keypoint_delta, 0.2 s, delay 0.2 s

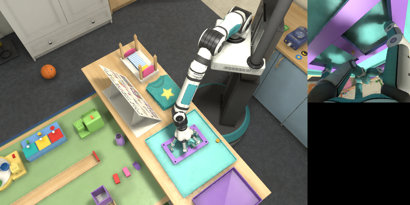R 150 1473 526, 23 90 -38, 46 -44 -77, 39, tips 0 28 100, 91 -30 143, 16 22 108, -16 22 108, -88 -27 145. Base. Camera 1518, -3 87 48, 100 3 0

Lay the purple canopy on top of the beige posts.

R502436542489500505470510502t500500499i510498495m500500500r500499501l490499495
